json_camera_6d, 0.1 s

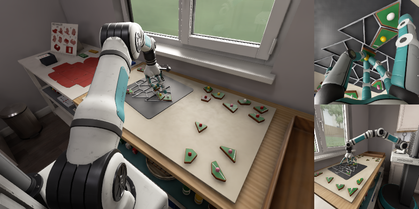R -11 -118 1005, 15 75 64, -95 28 -11, 10, tips 0 -14 146, 102 -33 138, 8 10 147, -7 10 146, -101 -33 138. Base. Camera 613, -7 -77 -63
{"arm": {"position": [-0.011, -0.118, 1.005], "rotation": [0.266, 0.594, -0.759, -0.953, 0.281, -0.114], "gripper": 0.010, "thumb": [0.000, -0.014, 0.146], "index": [0.102, -0.033, 0.138], "middle": [0.008, 0.010, 0.147], "ring": [-0.007, 0.010, 0.146], "little": [-0.101, -0.033, 0.138]}, "base": [0.000, 0.000, 0.000]}

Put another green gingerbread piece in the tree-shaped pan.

{"arm": {"position": [-0.010, -0.117, 1.006], "rotation": [0.268, 0.596, -0.757, -0.952, 0.285, -0.112], "gripper": 0.000, "thumb": [0.000, -0.011, 0.145], "index": [0.102, -0.033, 0.138], "middle": [0.006, 0.007, 0.145], "ring": [-0.006, 0.007, 0.145], "little": [-0.101, -0.033, 0.138]}, "base": [0.000, 0.000, 0.000]}
